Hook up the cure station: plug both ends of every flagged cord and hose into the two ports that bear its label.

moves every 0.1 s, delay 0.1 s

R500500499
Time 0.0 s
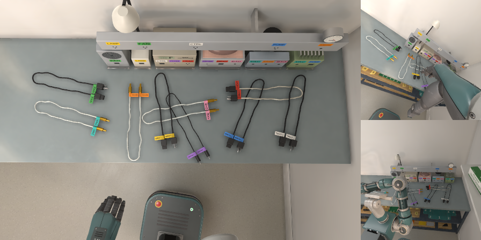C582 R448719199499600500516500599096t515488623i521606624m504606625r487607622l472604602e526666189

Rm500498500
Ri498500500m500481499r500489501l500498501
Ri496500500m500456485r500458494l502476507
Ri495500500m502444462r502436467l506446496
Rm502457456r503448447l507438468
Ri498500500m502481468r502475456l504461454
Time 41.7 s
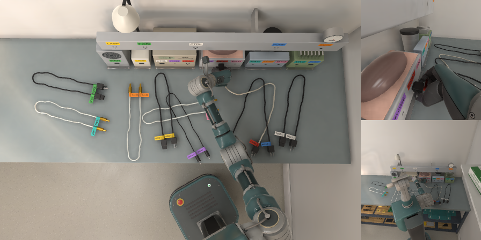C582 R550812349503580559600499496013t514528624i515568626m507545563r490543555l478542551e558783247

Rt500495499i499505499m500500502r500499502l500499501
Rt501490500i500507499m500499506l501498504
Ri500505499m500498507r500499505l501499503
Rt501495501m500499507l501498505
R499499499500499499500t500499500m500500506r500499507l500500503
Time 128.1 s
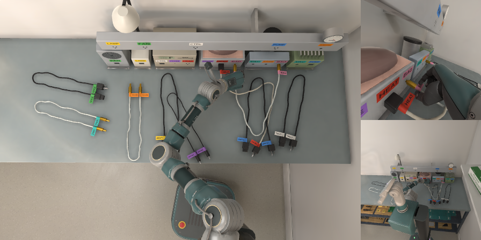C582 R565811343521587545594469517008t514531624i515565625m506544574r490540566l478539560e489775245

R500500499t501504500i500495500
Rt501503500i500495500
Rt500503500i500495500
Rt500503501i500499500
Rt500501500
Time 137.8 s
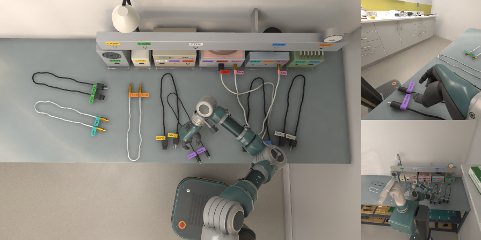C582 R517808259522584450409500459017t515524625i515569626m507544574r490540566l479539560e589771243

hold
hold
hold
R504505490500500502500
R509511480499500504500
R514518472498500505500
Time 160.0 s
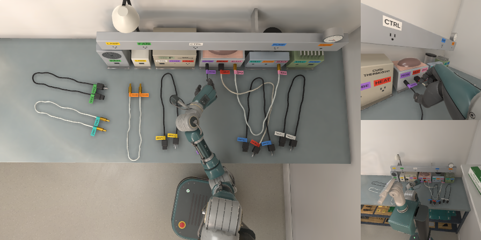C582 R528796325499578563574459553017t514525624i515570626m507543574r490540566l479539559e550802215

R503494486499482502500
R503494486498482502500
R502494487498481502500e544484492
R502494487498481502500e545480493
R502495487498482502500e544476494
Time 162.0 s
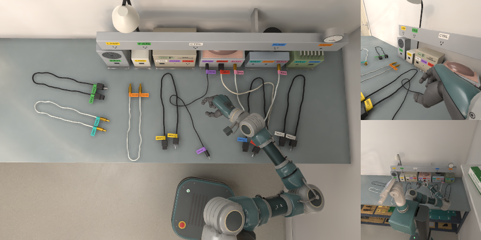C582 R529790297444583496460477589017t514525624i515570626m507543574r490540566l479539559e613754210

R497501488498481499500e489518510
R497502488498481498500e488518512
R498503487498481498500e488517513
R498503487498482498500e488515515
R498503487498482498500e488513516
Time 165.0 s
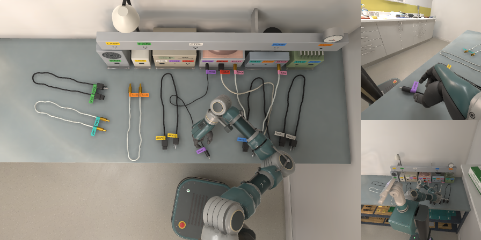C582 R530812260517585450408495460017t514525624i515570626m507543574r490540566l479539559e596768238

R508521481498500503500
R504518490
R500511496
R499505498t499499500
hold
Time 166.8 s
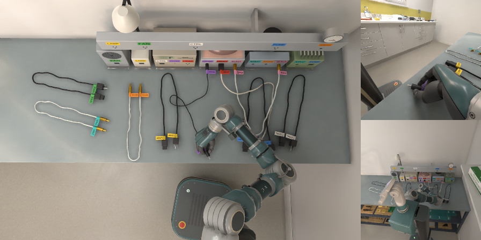C582 R533820253515584448409491460004t520533625i516560627m507544574r490540566l479539559e598771229

Rt499531486i506469484l501501497
R499500498t499531486m500500497r500500497
R499496498m500500497r500500497l501500498
R499490499m500500497l500500498
R499483500500501500500t499524491i504476489m500500497r500500497l500500498
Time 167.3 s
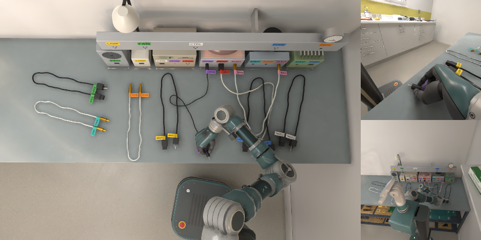C582 R533820253514584448409491460002t519534624i516558625m507544570r490540562l479540556e598771229

R498475502500504500500t498515495i503484494m500500497l500500498
R498472503500505500500t498514496i502485495m500500497r500501497l500501498
R498481502500504500500t498514495m500500497l500501498
Rt499515495m500500497r500501498
R499499499
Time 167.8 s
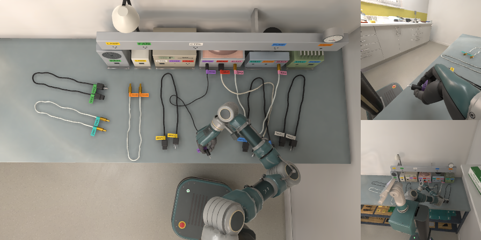C582 R533809254511584447407491465003t518533624i516558626m507544565r490541558l479540552e600768229

Rt501515495m500501498r499501499l500501499
hold
hold
R498500499r500501499
R497501500
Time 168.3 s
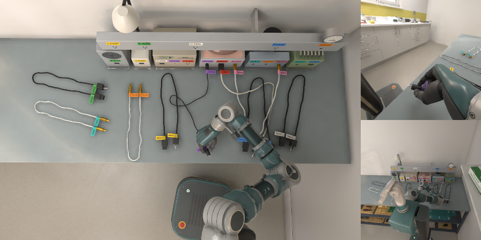C582 R533809254511584447406491466003t518533624i516558626m507545562r490542557l478542551e600768228

hold
R499500499
hold
hold
hold
R498494504500506499500
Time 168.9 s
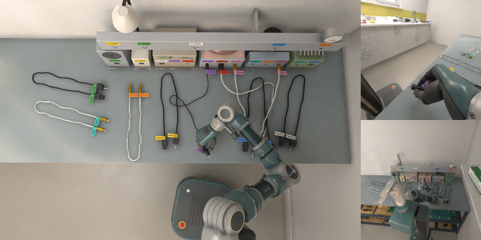C582 R532809254511584447407491466003t518533624i516558626m507545562r490542556l478542551e600768229

R496489509500512499500
R495487511500516500500
R495486512500517500500
R495487513500518500500
R494489513500519500500e498508488
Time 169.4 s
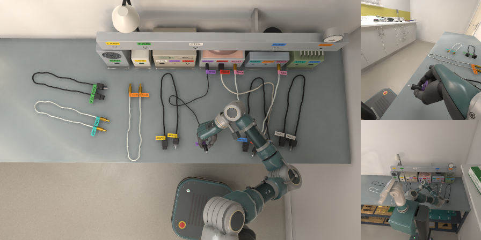C582 R530803260498584446401491490003t518533624i516558626m507545562r490542556l478542551e601768226

R494490513501519500500t502514495r500501500e493515486
R494491513501519500500
R494492513500518500500
R494493513500518500500
R494493512500519500500
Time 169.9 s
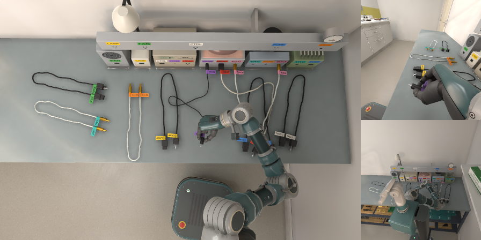C582 R527798267480584450403491524003t520533624i516558626m507545562r490543556l478542551e600773219

R494493512501519500500
R494494511501518500500t498514496
R494494512500518500500
R494495512500519500500
R493495512501519500500
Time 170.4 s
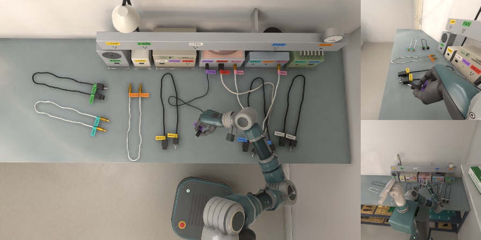C582 R523795275464584460417491556003t520533624i516558626m507545562r490543556l478542551e600775212

R493496511501519500500
R493496511500519500500
R494497511500518500500
R493497512500518500500
R493498512500519500500e497503496
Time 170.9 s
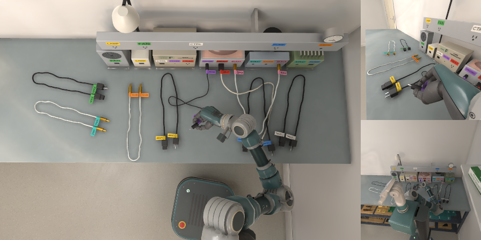C582 R520793282452584475441491581003t520533624i516558626m507545562r490543556l478542551e598777207

R493498511501519500500e496504496
R493498510501518500500
R492498511500518500500
R492499511500519499500
R492499511500519499500
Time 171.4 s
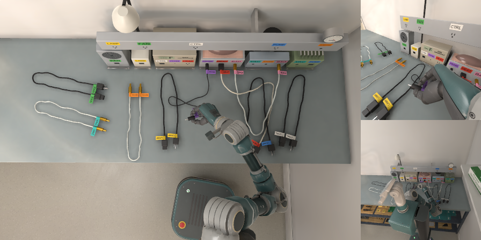C582 R516792290447584495476491597003t520533624i516558626m507545562r490543556l478542551e592783205

R493500511501519500500
R493500512501519500500
R492500511500519500500
R492501511500518499500
R492502512500518499500
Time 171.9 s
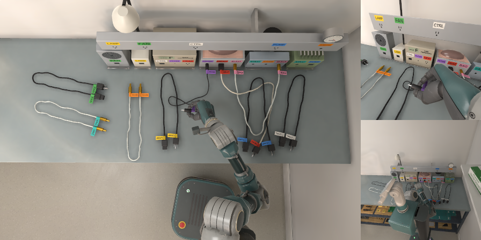C582 R513792297447584512507491599003t520533624i516558626m507545562r490543556l478542551e580792205

R492502512500519500500
R492502511500519500500
R492502511501519499500
R493503512501519499500i503485494
R493504512500519500500e473505512
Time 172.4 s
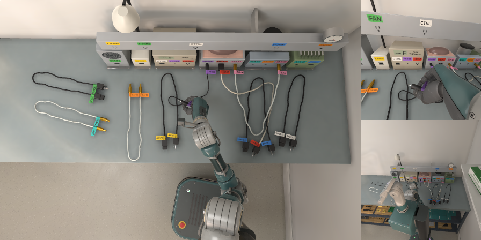C582 R509793304455584529541490591003t520533624i516558626m507545562r490543556l478542551e560801207

R492504512500518500500e482502517
R493504512500518499500e477502517
R493504511500519499500e469503513
R491504511500519500500e465502512
R491505512500519500500e465500512
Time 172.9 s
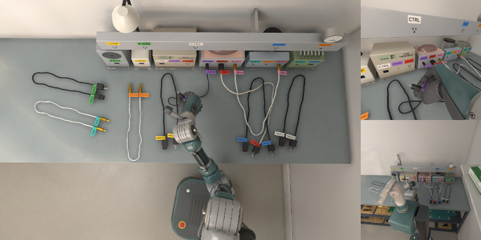C582 R505796312468584543569490571003t520533624i517558626m507545562r490543556l478542551e546803214

R492506512500519500500e466498513
R492506512500518500500
R492506512500518499500
R492506513500519499500
R492507513500519500500
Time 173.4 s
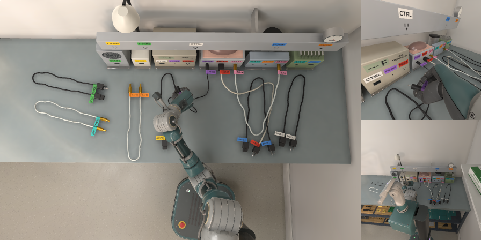C582 R501799319485585551590490543003t520533624i517558626m507545562r490543556l478542551e528802220

R492508512501518500500
R493509512500518500500
R493510513500518500500
R493511515500518500500
R493514522500517500500
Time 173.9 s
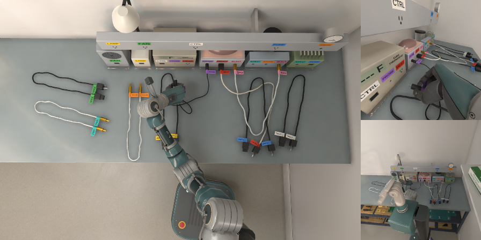C582 R497805327503584554599489510003t520533624i517558626m507545562r490543556l478542551e511796229

R494515529500514500500
R497513530500508500500t500516494i502484493
R499508525t500519493i503481492
R501503514500500501500t501523491i504478490
Rt500525490i504475488
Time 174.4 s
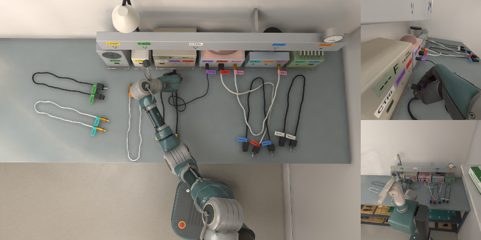C582 R495811341513584552599489493003t520533624i517558626m507545562r490543556l478542551e502785243

Rt500523491i503476489
Rt499515495i503485494r500500499
Rt499513496
hold
Ri501485494
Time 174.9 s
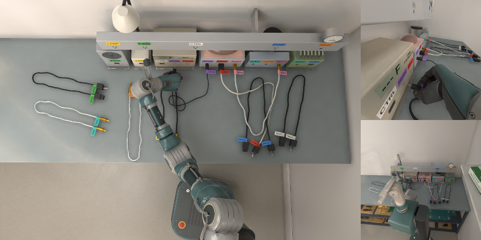C582 R495811342512585552599490493003t520533624i517558625m507545562r490543556l478542551e502785244

R502498499
hold
hold
hold
R499499503
R498499506
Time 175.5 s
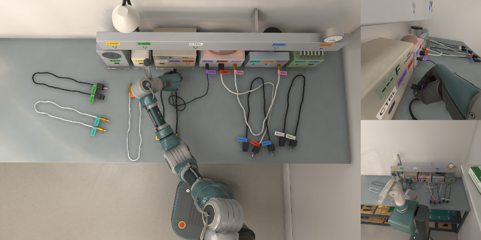C582 R496811342512585552599490493003t520533624i516558625m507545562r490543556l478542551e501784244

R499499506
R500499503
R501499501
R501499501
R501498501500499500500
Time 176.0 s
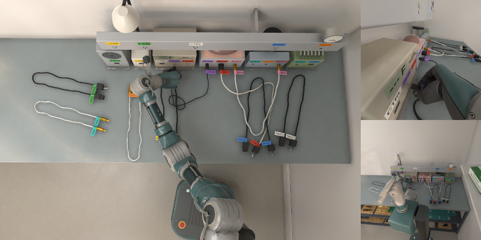C582 R495811345512585552599490493003t520533624i516558625m507545562r490543556l478542551e501782246

R502498502
hold
hold
hold
R503499500500497500500
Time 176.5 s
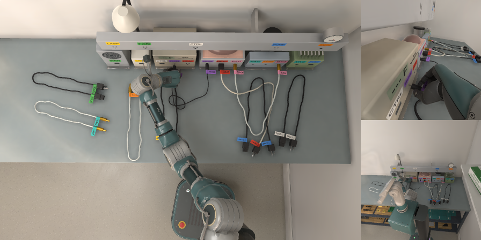C582 R495811346512585552599490494003t520533624i516558625m507545562r490543556l478542551e501782247

R504499501499496500500t499515495i502486495
R503499502499497500500
R501499503t500518494i503483494
R500500504t502521492i504479491
R500500504t503524490i505476489
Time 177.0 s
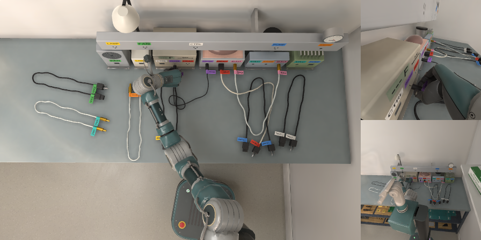C582 R496811346510585551599489499003t518533624i516558626m507545562r490543556l478542551e502783247

R500500504t503526489i505473487
R500499503t503529487i506471485
Rt503530486i506469484
hold
hold
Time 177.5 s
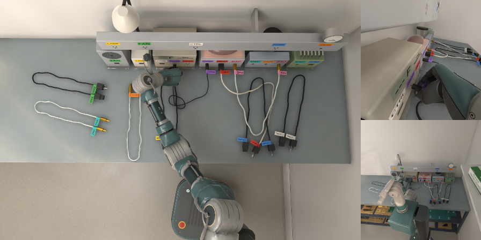C582 R495811347510585551599489498002t519534624i516558625m507545562r490543556l478542551e502782248

R502499500
R503499499t502523491i504476489
Rt500508497i501492497
Rt500499500i499500500
Rt500499500i498501500
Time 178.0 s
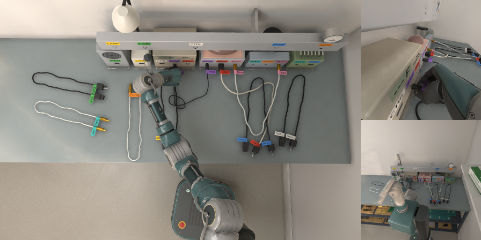C582 R496811347510585551599489499003t518534624i517559626m507545562r490543556l478542551e502782248

Rt501499500i500502500
Rt501499500i500502500
Rt500495500i499506500m500500502r500499501l500499501
R501498498t498491500i499509500r500499502
Ri499507500m500500505r500498506l500498505
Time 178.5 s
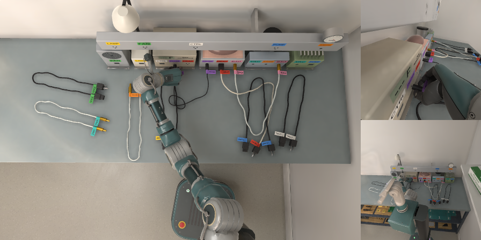C582 R496811348510585551599489499008t518531624i516562626m507545563r490543556l478541551e502782248

Rt498496500m499499508r500499504l501499504
Rt498500500r500499503l501498504
Rm499500504r500498503l501499504
R500500499500500499500m500500502r500498503l500500504
R500499499498498494500m500500502r500499503
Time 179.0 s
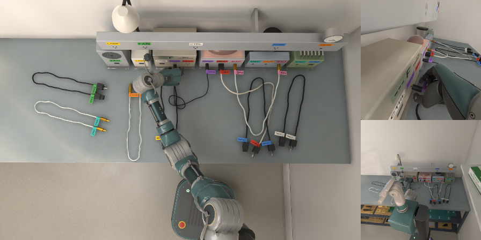C582 R496811348510585551599489499018t515524624i515570626m506544571r490540562l479539557e502782248

R499499498497496488500m500500502
R498499498497496485500m500500502r500501501
R498499498497496485500m500500502r500501501
R499499498497496485500r500501501
R499500497497496484500r500500501
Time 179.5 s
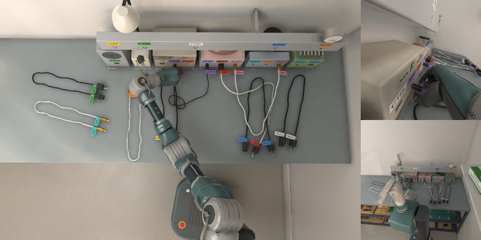C582 R495811347527584548594467506017t515524624i515570626m506543574r490540565l478539559e502780250

R498500495498496484500
R498500492498496485500t500502500i500497499
R498500489499497486500t500504500i501494499
R498500488500498487500t501510498i502487497m500500498r500501498l501500498
R500500492500499492500t500502500i500498500m500501500r499500500l501500500
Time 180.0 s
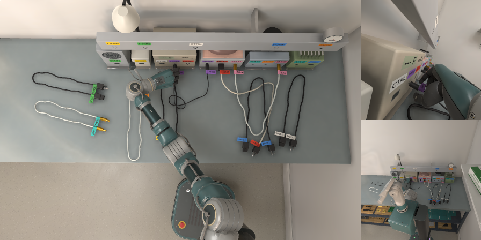C582 R495811344545576547582444513014t515526624i515567625m506543574r490540566l478539559e502780250

R501499496i499503501
Rt499496501m500500501l500500501
Rr500500501
hold
R501500499499499500500
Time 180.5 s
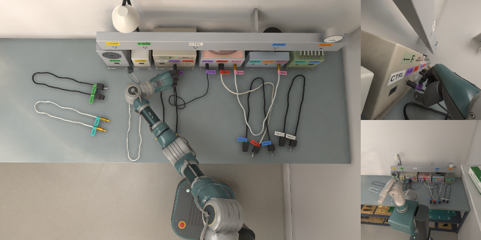C582 R495811343550573548578438514012t515527624i515566626m506544574r490540566l479539559e501780249

R501502499t500503500i500496500
Rt500506500i501494500
Ri501494500
Rt500505500i501493500
Rt500504500i500494500
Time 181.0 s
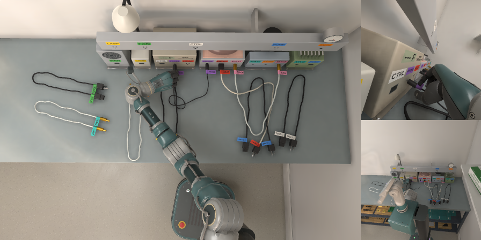C582 R495812343549573547577438515005t515533624i516561626m506544574r490540566l479539560e502781249

Rt500504500i501493500
Rt500504500i500499499
Rt500505498i501492497
Rt501517494i503481492m500500498r500501498l500500498
Rt503526488i506470486m500500497r500500497
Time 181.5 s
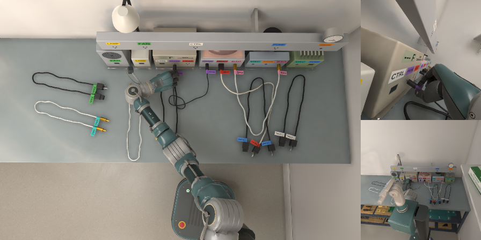C582 R495812343549573547577438515000t515536624i516557626m506544574r490540566l479539559e502780249

Rt503529486i506469484m500500497l501500497
R500498502t503529486m500500497r500500497
R498498506m500500497r500500497l501501498
R498499509m500500497l501500498
R498500510m500500497r500500497l500500498
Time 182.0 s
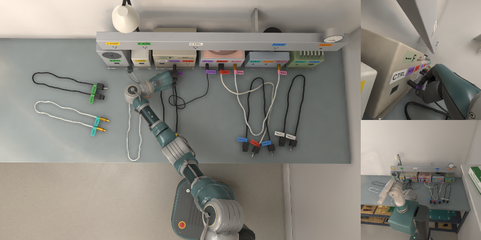C582 R494812343550573547577438514000t515537624i516556626m506544569r490540562l479540556e501779250

R498501512
R499501513i506469484m500500497r500501497l500500498
R498502515
R498503517m500500497r500501498l500501498
R498504516t502518492i505472487m500501498
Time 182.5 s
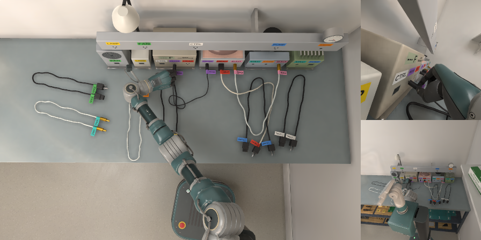C582 R493811344551573546577438513000t516543621i516556626m506544565r490541558l479540553e497774254

R498504516
R497505516i506471486r500502499l500501499
Rt502518491i506469485
R502502512t502519491i506468484
R506499508
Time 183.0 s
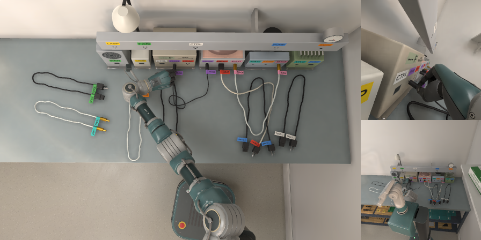C582 R493811344551573546577438513000t516545621i516557626m506545564r490543556l478541551e495771255

R505499507
Rt502522489i506469484
Rt503523488i507469483m500500499
hold
hold
